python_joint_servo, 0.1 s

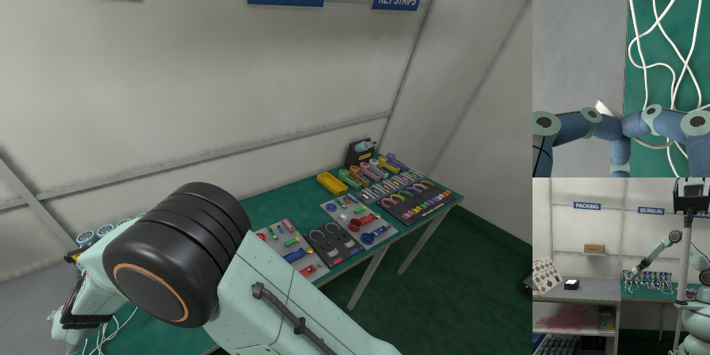R joints -44 37 97 59 3 107, 447 502 123, 36 52 -77, -43 -64 -63, 0, tips 0 -7 131, 8 3 133, -8 4 133. Torso joints 266. Base. Camera 50 169 731, 71 -38 -59, -47 -88 0
arm.servo_j([-0.775, 0.649, 1.692, 1.037, 0.048, 1.873])
arm.gripper.move(0.000)
arm.move_thumb(0.000, -0.007, 0.131)
arm.move_index(0.008, 0.003, 0.133)
arm.move_middle(-0.008, 0.004, 0.133)
torso.move(0.266)
base.move(0.000, 0.000, 0.000)

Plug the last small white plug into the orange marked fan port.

arm.servo_j([-0.762, 0.619, 1.734, 1.265, -0.126, 1.829])
arm.move_thumb(0.000, -0.003, 0.128)
arm.move_index(-0.002, -0.001, 0.126)
arm.move_middle(0.002, -0.001, 0.126)
